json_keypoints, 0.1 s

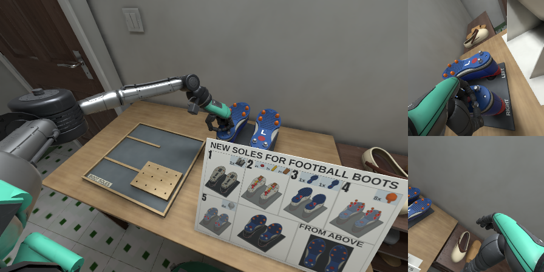R 481 -335 551, 0 0 -100, 100 0 0, 96, tips 15 -12 123, 21 106 124, 4 106 125, -13 107 122, -28 104 102. L 565 138 133, 1 0 -100, -35 94 0, 3, tips 17 -33 106, 18 -59 108, 6 -43 65, -10 -41 57, -21 -41 52. Base. Head 20 39. Camera 128 29 556, 66 27 -70, 34 -94 -4
{"right": {"points": [481.4, -335.2, 670.8, 422.9, -335.1, 551.0, 538.9, -334.9, 550.5], "thumb": [14.9, -12.0, 123.1], "index": [21.1, 105.6, 124.2], "middle": [4.0, 106.3, 125.3], "ring": [-12.5, 106.7, 121.6], "little": [-28.1, 104.4, 102.2]}, "left": {"points": [564.1, 137.9, 253.5, 560.8, 149.2, 133.5, 568.8, 127.4, 133.5], "thumb": [17.5, -33.0, 106.5], "index": [18.0, -59.3, 108.3], "middle": [6.4, -43.3, 64.7], "ring": [-9.5, -41.1, 57.2], "little": [-21.5, -40.6, 52.4]}, "base": [0.0, 0.0, 0.000], "head": [0.349, 0.681]}

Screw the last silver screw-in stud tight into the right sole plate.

{"right": {"points": [480.9, -335.0, 671.0, 422.5, -335.0, 551.2, 538.5, -334.7, 550.8]}, "left": {"points": [564.2, 137.8, 253.1, 561.2, 147.5, 133.1, 566.8, 128.3, 133.1], "thumb": [18.4, -37.0, 104.5], "index": [19.0, -55.3, 106.3], "middle": [6.4, -44.3, 64.8], "ring": [-9.6, -41.3, 56.8], "little": [-21.5, -40.6, 51.4]}, "base": [0.1, 0.1, 0.000]}
